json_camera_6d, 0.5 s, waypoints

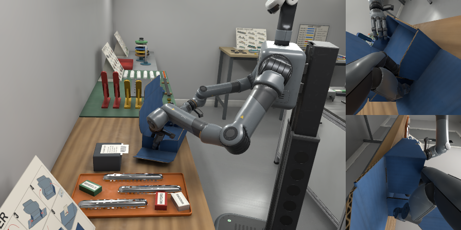R -7 32 1673, -88 46 13, -6 17 -98, 38, tips 17 19 123, 26 74 124, 6 74 124, -15 75 121. L -86 149 1421, -34 83 45, -30 35 -89, 0, tips 18 -39 123, 24 -52 124, 6 -52 123, -13 -52 121. Base. Camera 693, 5 -93 -37
{"right": {"position": [-0.007, 0.032, 1.673], "rotation": [0.480, 0.869, 0.123, -0.059, 0.172, -0.983], "gripper": 0.038, "thumb": [0.017, 0.019, 0.123], "index": [0.026, 0.074, 0.124], "middle": [0.006, 0.074, 0.124], "ring": [-0.015, 0.075, 0.121]}, "left": {"position": [-0.086, 0.149, 1.421], "rotation": [0.890, 0.437, -0.130, -0.302, 0.353, -0.886], "gripper": 0.000, "thumb": [0.018, -0.039, 0.123], "index": [0.024, -0.052, 0.124], "middle": [0.006, -0.052, 0.123], "ring": [-0.013, -0.052, 0.121]}, "base": [0.000, 0.000, 0.000]}

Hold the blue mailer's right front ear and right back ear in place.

{"right": {"position": [-0.007, 0.040, 1.675], "rotation": [0.456, 0.879, 0.141, -0.053, 0.185, -0.981], "gripper": 0.023, "thumb": [0.017, 0.027, 0.123], "index": [0.026, 0.067, 0.124], "middle": [0.006, 0.066, 0.124], "ring": [-0.014, 0.063, 0.121]}, "left": {"position": [-0.088, 0.157, 1.423], "rotation": [0.895, 0.425, -0.134, -0.299, 0.350, -0.887], "gripper": 0.000, "thumb": [0.022, -0.059, 0.115], "index": [0.023, -0.040, 0.119], "middle": [0.006, -0.049, 0.121], "ring": [-0.013, -0.048, 0.119]}, "base": [0.000, 0.000, 0.000]}
